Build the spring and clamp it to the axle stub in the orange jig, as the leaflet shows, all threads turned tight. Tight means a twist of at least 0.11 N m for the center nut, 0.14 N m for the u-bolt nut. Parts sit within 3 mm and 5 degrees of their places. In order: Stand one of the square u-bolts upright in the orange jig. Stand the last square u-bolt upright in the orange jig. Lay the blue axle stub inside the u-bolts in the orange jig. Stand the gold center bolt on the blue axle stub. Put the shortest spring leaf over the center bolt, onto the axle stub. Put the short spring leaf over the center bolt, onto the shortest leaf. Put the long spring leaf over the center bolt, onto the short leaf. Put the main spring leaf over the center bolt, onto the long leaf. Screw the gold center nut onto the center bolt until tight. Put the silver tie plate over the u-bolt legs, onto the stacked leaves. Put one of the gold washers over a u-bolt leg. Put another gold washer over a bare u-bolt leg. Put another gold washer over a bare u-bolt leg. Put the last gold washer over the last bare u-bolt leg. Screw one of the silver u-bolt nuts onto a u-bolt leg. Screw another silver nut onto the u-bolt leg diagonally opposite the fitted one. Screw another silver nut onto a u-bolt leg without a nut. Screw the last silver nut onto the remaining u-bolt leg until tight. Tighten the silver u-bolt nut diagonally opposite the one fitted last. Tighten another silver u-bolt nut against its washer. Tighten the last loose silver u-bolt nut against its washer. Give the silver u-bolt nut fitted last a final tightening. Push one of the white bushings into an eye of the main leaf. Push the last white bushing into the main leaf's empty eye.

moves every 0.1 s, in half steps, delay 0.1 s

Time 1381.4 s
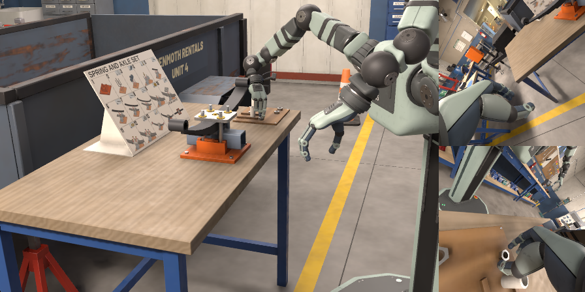C520 R533642720502600495513495401017t512519604i512560605m505537563r492534555e575554719 L549598503499600500599501490040t537478603i517425605m506425607r489426602e615513538

hold
R503500499
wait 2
Rt500503500i500498500
Rt500504500i500497500
hold
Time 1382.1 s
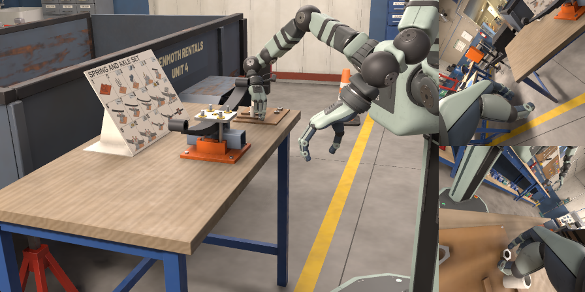C520 R533644720501600496513495401016t512520604i513559605m505537563r492534555e574555719 L549598503499600500599501490040t537478603i517425605m506425607r489426602e615513538

Rt500504500i500497500
Rt500504500i500497500
Ri500497500
Rt500503500i500496500
Rt500503500
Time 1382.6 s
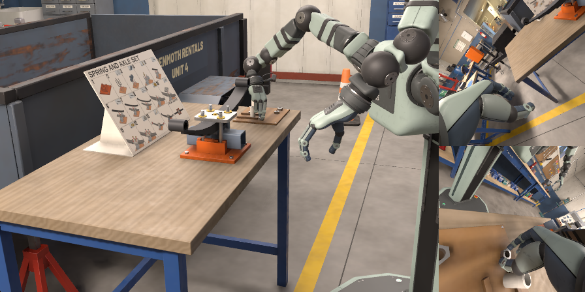C520 R533644720501600496513495401010t512524604i513556605m505537563r492534555e574555719 L549598503499600500599501490040t537478603i517425605m506425607r489426602e615513538

Rt500502500i500501500
Rt501503499i501497499m500500499
Rt501507498i501493498m500500497r500500498
Rt501510497i502489497
R501496498i501490497m500500497r500500497
